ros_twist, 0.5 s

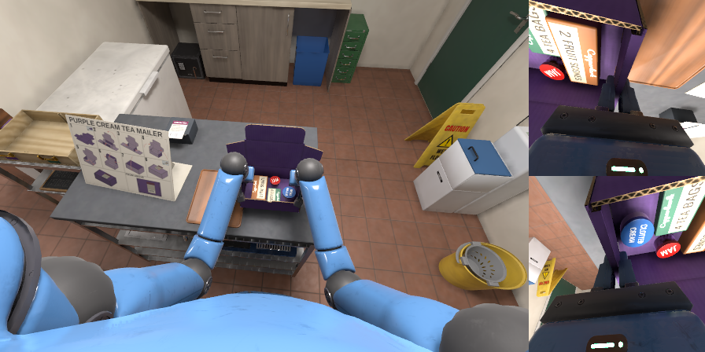R 557 -84 107, 37 0 -93, 0 100 0, 13. L 555 135 108, 37 0 -93, 0 100 0, 13. Base. Camera 102 8 836, 55 6 -84, 10 -99 0

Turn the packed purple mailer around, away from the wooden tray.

right_twist: {linear: {x: 0.000, y: 0.000, z: 0.000}, angular: {x: 0.00, y: 0.00, z: 0.00}}
right_gripper: {position: 0.000}
left_twist: {linear: {x: 0.000, y: 0.000, z: 0.000}, angular: {x: 0.00, y: 0.00, z: 0.00}}
left_gripper: {position: 0.000}
cmd_vel: {linear: {x: -0.001, y: -0.010}, angular: {z: 0.016}}
